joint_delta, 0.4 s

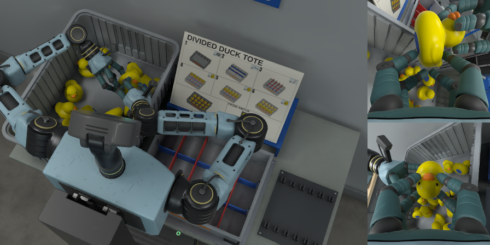R joints 77 16 -91 129 -159 74 33, 383 136 304, 62 59 -51, 19 -75 -63, 26, tips 19 -21 130, 19 21 131, -19 22 131, -19 -22 131. L joints 53 71 -60 103 134 -80 49, 390 190 262, -27 -79 -56, -79 -15 59, 38, tips 18 28 131, 19 -27 132, -19 -8 126, -19 8 126. Torso joints 681. Base. Camera -240 -343 1699, 37 18 -91, 40 -92 -1

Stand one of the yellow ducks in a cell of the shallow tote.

R451576540560540532603485t500507498i500486496m500488496r500513496 L533504522454489429448520t500510500i500492499m500475505r500525505 B500500500
